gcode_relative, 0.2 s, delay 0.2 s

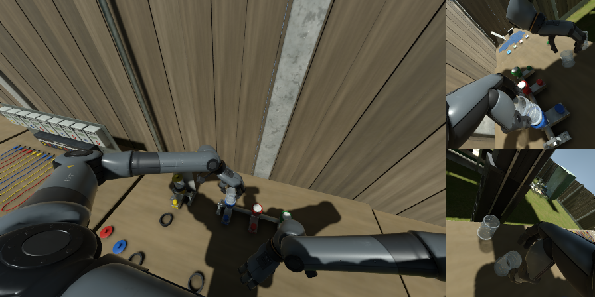R 239 -68 98, 1 0 -100, -72 70 0, 57, tips 16 10 124, 27 84 125, 6 84 124, -16 84 121. L 474 91 178, -1 -1 -100, -1 100 -1, 40, tips 17 -19 124, 26 -74 125, 6 -75 124, -15 -69 121. Base. Camera 129 24 776, 70 21 -68, 29 -96 0

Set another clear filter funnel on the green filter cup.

T1 G91 G1 X0.0 Y0.0 Z0.0 A0.0 B0.0 C0.0 S57.2
T2 G91 G1 X1.5 Y2.6 Z-4.2 A0.0 B0.0 C0.0 S24.5
T2 M100 (thumb) -1.1 -0.6 -0.8
